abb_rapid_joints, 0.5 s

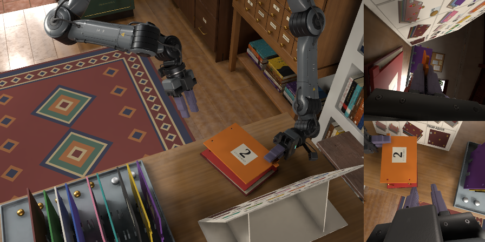R joints 43 32 -68 113 -60 -53 90, 440 -26 229, 43 30 -85, 70 -70 11, 30. L joints 21 29 -56 38 6 61 -51, 531 230 81, 64 -77 0, 0 0 100, 9. Torso joints 641. Base. Camera 1271 -58 1081, -68 1 -73, 3 100 -2
T_ROB_R: MoveAbsJ [43.0,32.4,-67.9,113.3,-60.1,-52.9,90.4], vmax, fine, tool0;
T_ROB_R: g_MoveTo 30.0;
T_ROB_L: MoveAbsJ [20.6,28.6,-55.5,38.4,6.3,61.3,-51.3], vmax, fine, tool0;
T_ROB_L: g_MoveTo 8.7;
Set_torso [640.6];
Set_base [0.0,0.0,0.0];

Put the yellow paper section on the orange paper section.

T_ROB_R: MoveAbsJ [41.1,41.0,-67.9,114.1,-45.2,-49.3,82.0], vmax, fine, tool0;
T_ROB_R: g_MoveTo 19.1;
T_ROB_L: MoveAbsJ [16.8,29.4,-53.5,42.2,8.4,60.0,-51.8], vmax, fine, tool0;
T_ROB_L: g_MoveTo 0.5;
Set_base [0.0,0.1,0.0];
